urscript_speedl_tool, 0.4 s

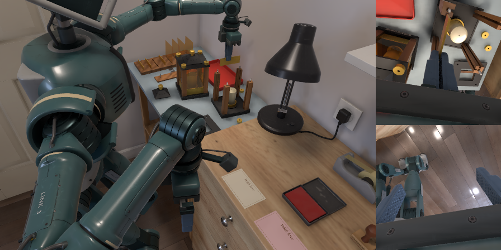R -10 522 345, 0 100 -1, 13 -1 -99, 110. L 168 589 1090, 0 100 -3, 30 -2 -95, 2. Base. Camera 1597, 0 67 75, 100 0 0

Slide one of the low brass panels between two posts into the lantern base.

speedl(in_tool([0.000, 0.000, 0.000, 0.00, 0.00, 0.00]), a=5) # right
rq_move(0) # right
speedl(in_tool([0.000, 0.000, 0.012, 0.00, 0.00, 0.00]), a=5) # left
rq_move(254) # left
set_base([0.000, 0.000, 0.000])
